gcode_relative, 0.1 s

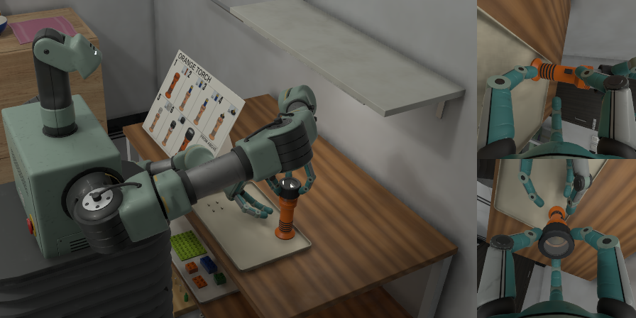R 572 -41 169, 0 -1 -100, 100 1 0, 51, tips 0 -34 146, 28 17 146, -30 17 146. L 548 8 75, 53 -79 -31, 57 6 82, 68, tips 0 42 147, 36 -21 146, -36 -21 147. Base. Camera -176 -1074 1079, 42 72 -55, 88 -48 3

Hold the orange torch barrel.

T1 G91 G1 X0.3 Y0.4 Z-2.5 A0.0 B0.0 C0.0 S37.0
T2 G91 G1 X0.9 Y-1.4 Z-1.3 A0.0 B0.0 C0.0 S67.5
